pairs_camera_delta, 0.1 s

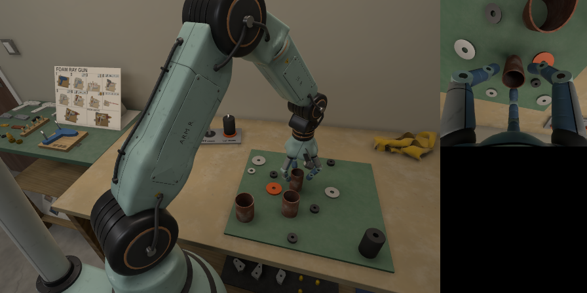R 249 85 798, 9 78 62, -86 -25 45, 55, tips 0 -36 146, 31 18 147, -31 18 146. Base. Camera 664, -9 -78 -62

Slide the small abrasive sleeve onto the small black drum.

position x=+1 y=+10 z=+8 rotation rx=+0.1 ry=+0.1 rz=-0.1 grip=+1 thumb thumb_x=+0 thumb_y=+0 thumb_z=+0 index index_x=+1 index_y=+0 index_z=+0 middle middle_x=+0 middle_y=+0 middle_z=+0 | base forward=+0 left=+0 turn_left=+0.0
